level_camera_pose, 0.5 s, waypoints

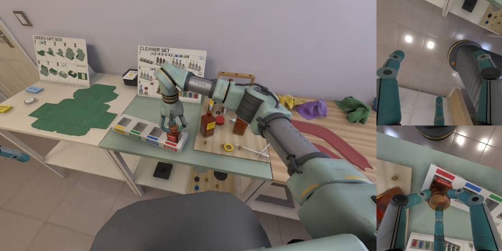R -62 477 436, 0 100 0, -89 0 45, 37, tips 0 -27 146, 23 13 146, -22 13 146. L -462 313 136, 0 100 0, 79 0 61, 142, tips 0 82 147, 71 -41 147, -71 -41 147. Base. Head -8 47. Camera 589, 0 73 68, 100 0 0
R484619359500600500411500545037t500500500i500500500m500500500 L385578284500600500579500561142t500500500i500500500m500500500 B500500500 E500500

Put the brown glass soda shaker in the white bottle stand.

R484619359500600500411500545042t500497500i503501500m497501500
